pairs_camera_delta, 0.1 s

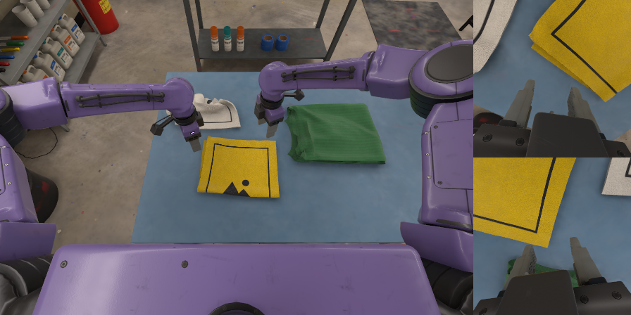R 103 -105 725, 1 49 87, -41 -79 45, 52. L -146 -56 702, 1 49 87, 41 79 -45, 51. Base. Head 0 63. Camera 1535, 0 -45 -89

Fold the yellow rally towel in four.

R: position x=-19 y=+2 z=-1 rotation rx=+1.5 ry=-4.8 rz=-8.2 grip=+4 | L: position x=-7 y=+24 z=-13 rotation rx=+1.0 ry=-4.8 rz=-8.2 grip=+3 | base forward=+0 left=+0 turn_left=+0.0
